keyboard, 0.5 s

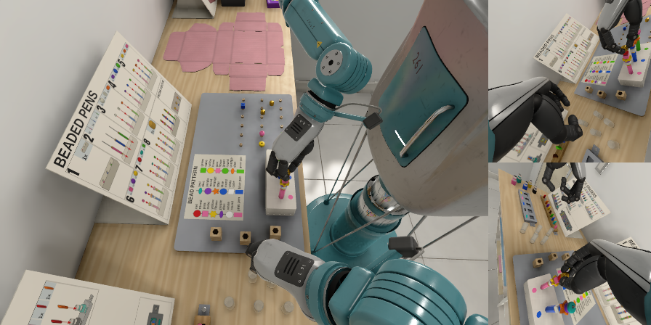R 86 485 298, 1 100 0, -81 1 -59, 7, tips 15 35 124, 24 57 125, 6 57 125. L 48 448 85, 0 100 0, 85 0 -53, 13, tips 17 -27 106, 17 -66 107, 6 -44 74. Base. Camera 660, -1 84 55, 100 1 0

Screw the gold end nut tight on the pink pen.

R> r1 e37 x2 thumb -1 -8 2 index 1 3 1 middle 0 4 2
